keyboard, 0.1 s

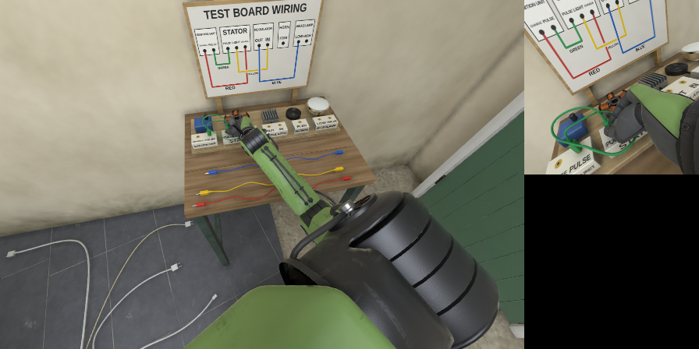R -123 550 604, -74 58 36, 46 3 89, 0, tips 16 37 124, 16 60 125, 7 44 66, -10 41 59. Base. Camera 613, 0 81 59, 100 0 0

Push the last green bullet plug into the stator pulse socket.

> r1 z20 thumb 0 -2 0 index 0 1 0 middle 0 0 1 ring 0 -1 3
